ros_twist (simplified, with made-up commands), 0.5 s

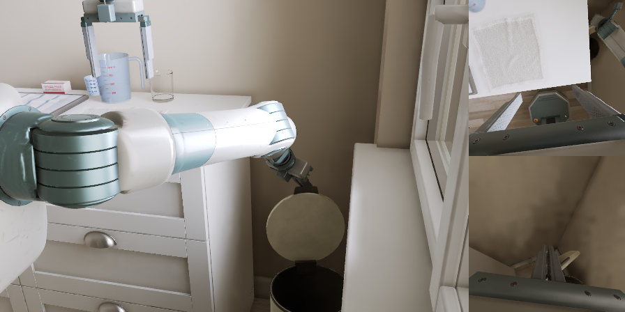R 906 -450 599, 59 -30 -75, -48 -88 -3, 5. L 571 -45 1038, 0 0 -100, 0 -100 0, 128. Camera -414 -595 1292, 88 25 -40, 26 -97 -4

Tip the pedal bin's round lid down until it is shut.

right_twist: {linear: {x: -0.188, y: -0.041, z: -0.008}, angular: {x: 0.02, y: 0.14, z: -0.01}}
right_gripper: {position: 0.008}
left_twist: {linear: {x: -0.001, y: 0.000, z: 0.000}, angular: {x: 0.00, y: 0.00, z: 0.00}}
left_gripper: {position: 0.128}
